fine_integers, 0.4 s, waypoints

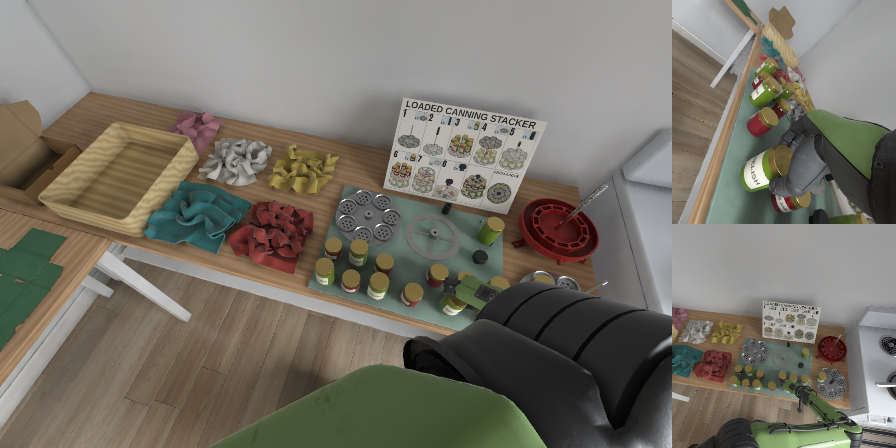R 224 -427 88, 24 -15 -96, 88 45 15, 44, tips 15 17 124, 24 76 126, 6 75 125, -10 40 61. Base. Head -25 57. Camera 113 -29 851, 49 -23 -84, -42 -91 0
22350,-42677,8847,15143,24232,-8,4353,1486,1713,12428,2393,7584,12574,607,7548,12532,-1016,4036,6071,0,0,0,-4365,9964

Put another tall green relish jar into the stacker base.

22254,-42710,9902,14198,24712,149,2824,1668,3454,12134,2295,6636,12447,603,6626,12325,-1018,4161,5679,63,-1,-3,-4278,9842
